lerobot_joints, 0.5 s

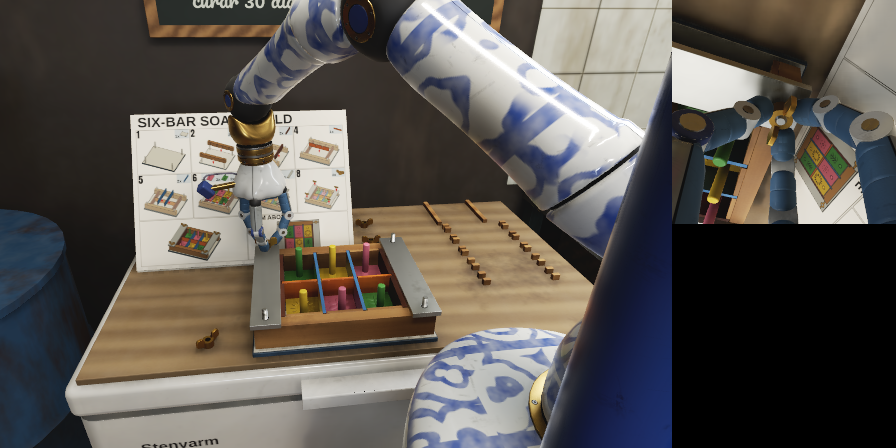R joints -43 52 -11 69 8 62 43, 525 339 942, -2 -4 -100, 98 -20 -1, 15, tips 0 -17 147, 13 8 146, -13 6 147. Torso joints 585. Base. Camera -184 301 1336, 88 -11 -46, -12 -99 1
{"j1.pos": -42.7, "j2.pos": 52.1, "j3.pos": -11.0, "j4.pos": 68.7, "j5.pos": 8.3, "j6.pos": 62.2, "j7.pos": 43.1, "grip.pos": 10, "thumb_x.pos": 0.0, "thumb_y.pos": -17.1, "thumb_z.pos": 147.3, "index_x.pos": 12.6, "index_y.pos": 7.8, "index_z.pos": 146.2, "middle_x.pos": -12.8, "middle_y.pos": 6.5, "middle_z.pos": 147.0, "t1.pos": 584.9, "forward.pos": 0.0, "left.pos": 0.0, "turn_left.pos": 0.0}

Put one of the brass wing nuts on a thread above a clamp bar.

{"j1.pos": -49.3, "j2.pos": 53.2, "j3.pos": -24.7, "j4.pos": 70.5, "j5.pos": 23.3, "j6.pos": 63.2, "j7.pos": 96.7, "grip.pos": 10, "thumb_x.pos": 0.0, "thumb_y.pos": -15.2, "thumb_z.pos": 145.5, "index_x.pos": 14.5, "index_y.pos": 8.8, "index_z.pos": 146.2, "middle_x.pos": -16.0, "middle_y.pos": 2.4, "middle_z.pos": 146.0, "t1.pos": 585.1, "forward.pos": -0.1, "left.pos": 0.1, "turn_left.pos": 0.0}
